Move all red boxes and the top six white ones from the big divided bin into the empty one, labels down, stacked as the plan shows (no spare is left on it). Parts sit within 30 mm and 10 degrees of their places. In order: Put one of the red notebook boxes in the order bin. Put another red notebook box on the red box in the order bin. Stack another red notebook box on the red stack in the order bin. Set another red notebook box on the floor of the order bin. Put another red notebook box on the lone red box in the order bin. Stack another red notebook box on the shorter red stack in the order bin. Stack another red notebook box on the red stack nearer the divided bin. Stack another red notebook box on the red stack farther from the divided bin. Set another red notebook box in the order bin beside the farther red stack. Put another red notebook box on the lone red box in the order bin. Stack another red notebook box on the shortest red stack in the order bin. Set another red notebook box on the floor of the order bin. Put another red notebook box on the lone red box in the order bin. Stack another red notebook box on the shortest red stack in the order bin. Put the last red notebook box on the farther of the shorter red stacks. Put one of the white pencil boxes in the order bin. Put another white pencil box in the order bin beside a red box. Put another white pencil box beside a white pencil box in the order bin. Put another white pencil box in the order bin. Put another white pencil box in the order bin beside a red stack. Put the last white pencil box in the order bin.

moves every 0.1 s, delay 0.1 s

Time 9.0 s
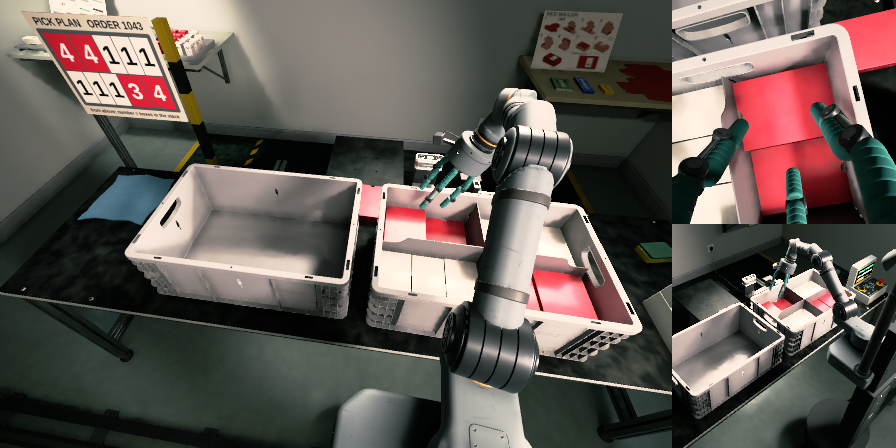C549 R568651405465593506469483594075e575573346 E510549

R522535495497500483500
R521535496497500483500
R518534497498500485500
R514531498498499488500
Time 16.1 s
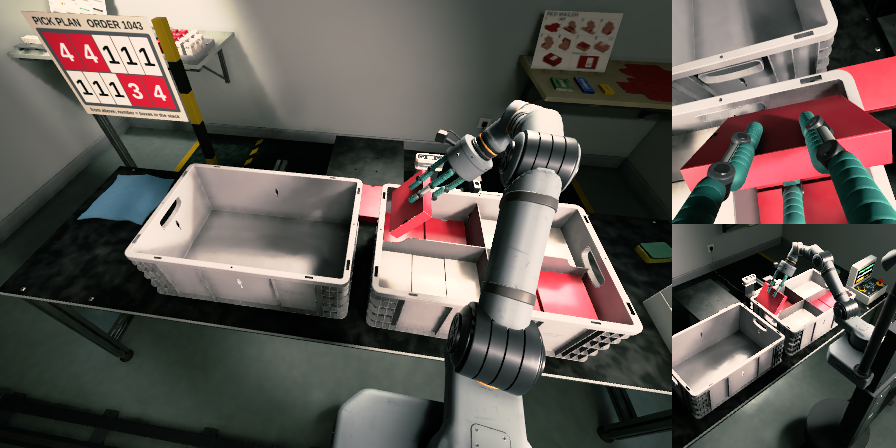C549 R558645406442581510475471593045e580575345 E510549

R472467504500499501500
R460483507500498500500
R458496508500498500500
R464502506
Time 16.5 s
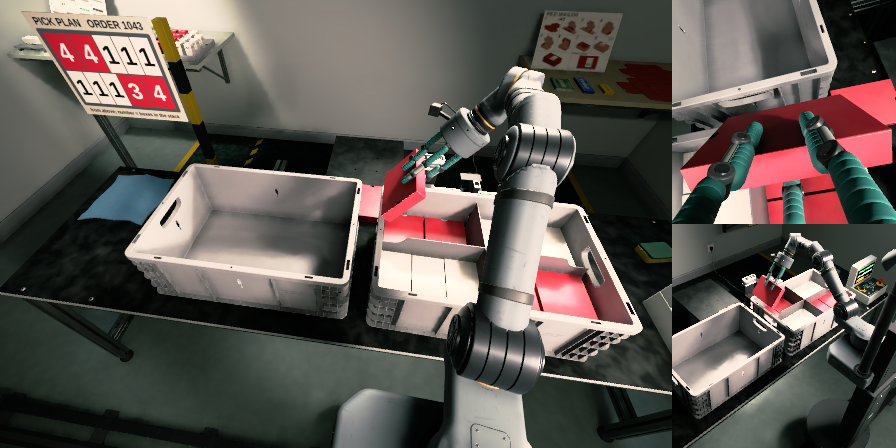C549 R548631408442581509474472592045e573572345 E510549

R475501504
R488500501
hold
hold
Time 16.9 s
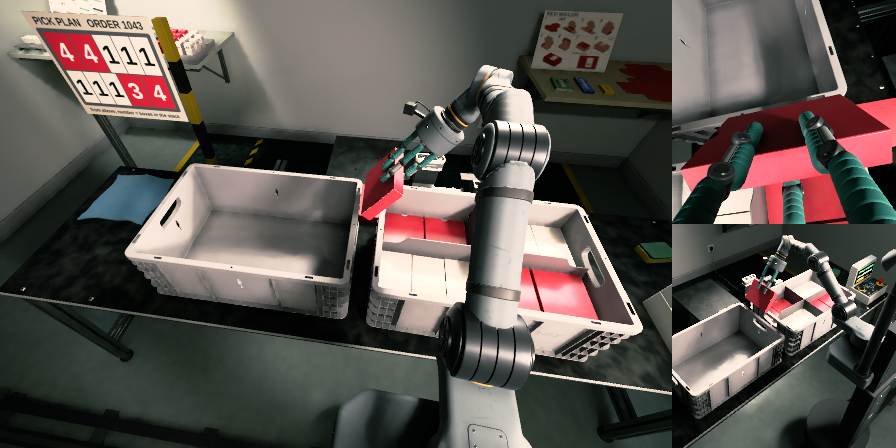C549 R536632410442581508473472592045e566571346 E510549

hold
R500499500
B500504500
B500511500
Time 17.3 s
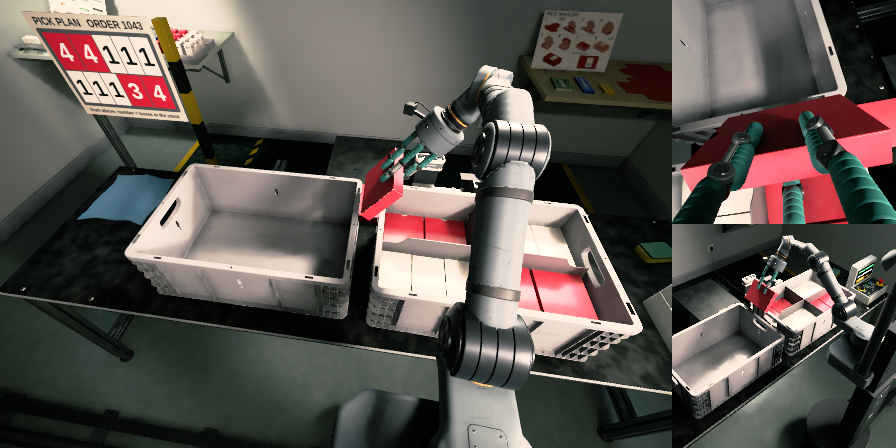C549 R536632410442581508473471592045e566571346 E510549

B500520500
B499528500
B499535500
B499541500
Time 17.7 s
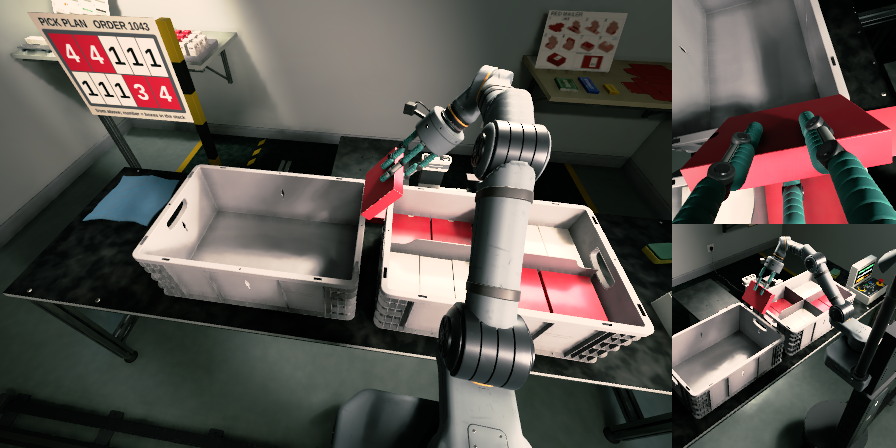C549 R536632410442581508473471592045e566571346 E510549

B498547500
R499500500 B498553500
B499559500
B499563500
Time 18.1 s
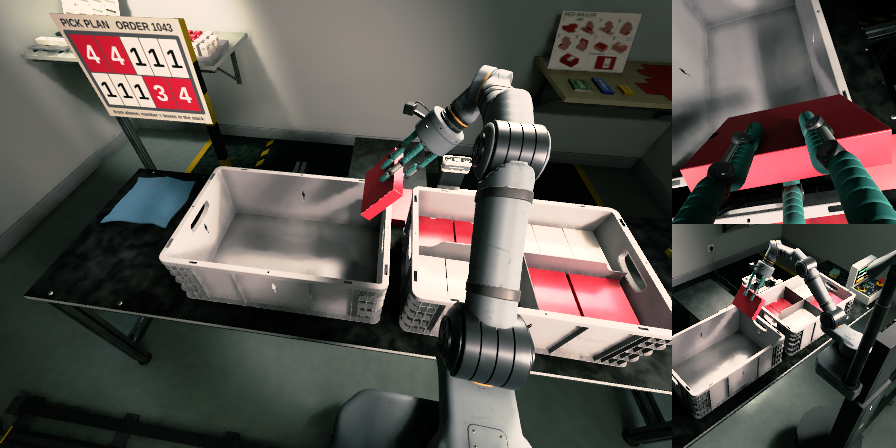C549 R536632410442581508473471592045e566571346 E510549

B498566500
B498569500
B498571500
B498572499
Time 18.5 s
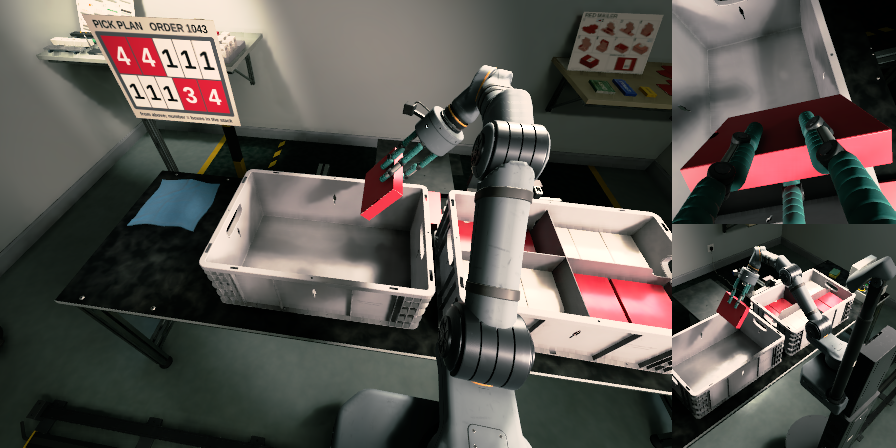C549 R536632410442581508473471592045e566571347 E510549

B498572499
B498571500
B498569500
B498566500
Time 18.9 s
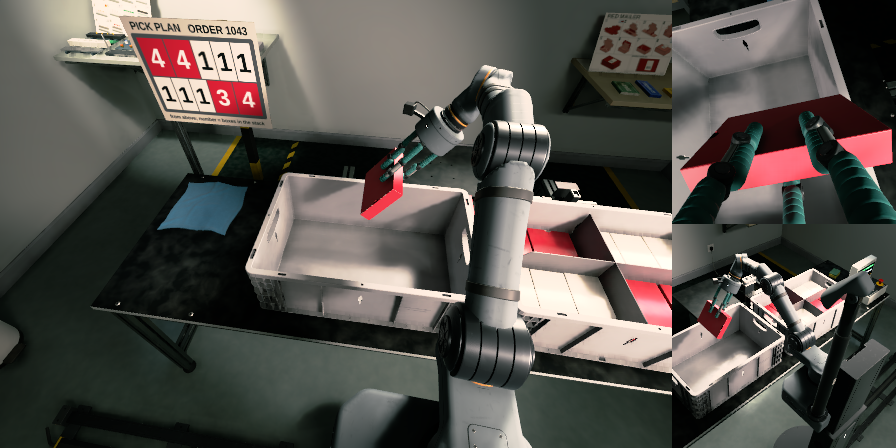C549 R536632410442581508473471592045e566571346 E510549

B498562500
B498558500
B498553500
B499548500
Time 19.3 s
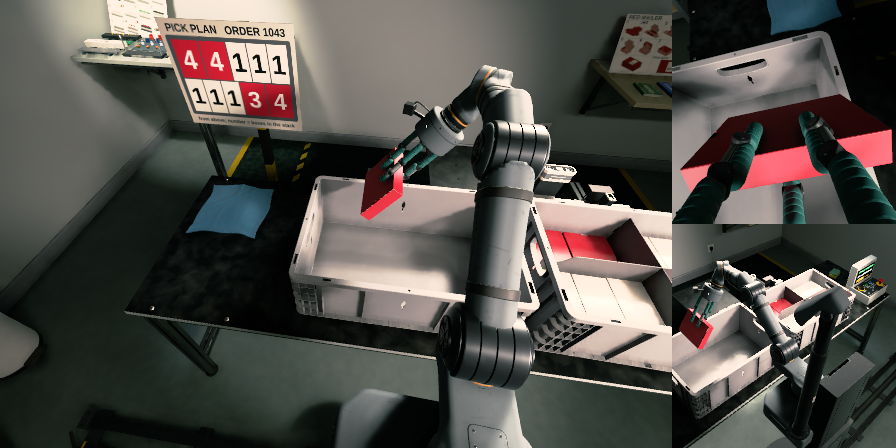C549 R536632410442581508473471592045e567571346 E510549

B499541500
B498534500
B499527500
B500519500
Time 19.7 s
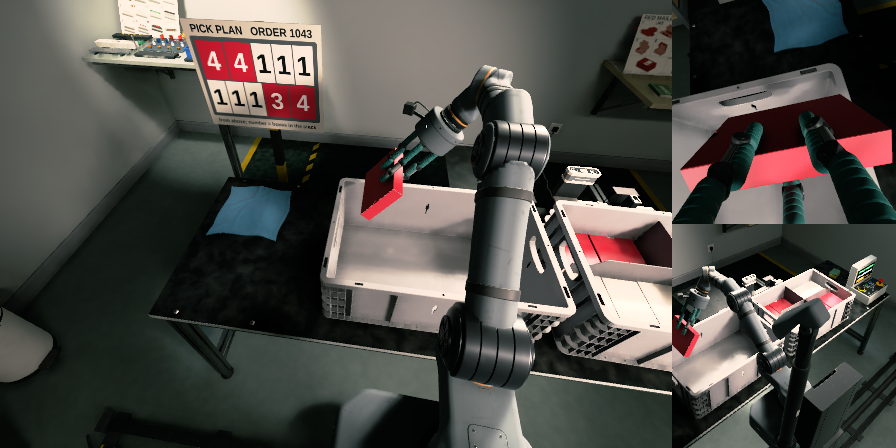C549 R536632410442581508473472592045e567571346 E510549

B500511500
R502500500500499501500
R502499499
hold
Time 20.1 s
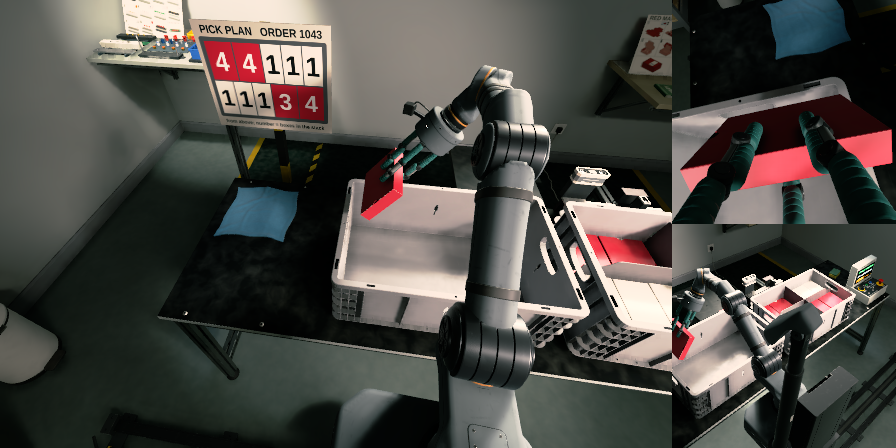C549 R536632410442581508473471592045e567571346 E510549

hold
hold
R488507499
R479517498500501500500
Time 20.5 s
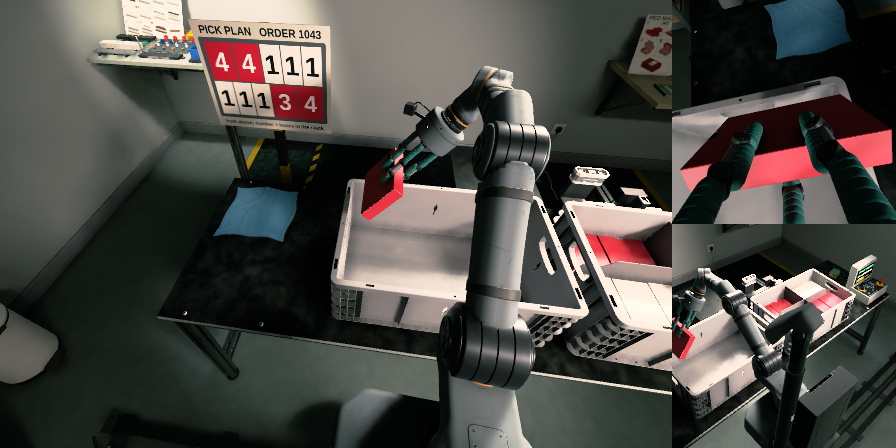C549 R536632410441581508472471592045e567571347 E510549

R481533500500501499500
R492545503
R499552506
R502554507
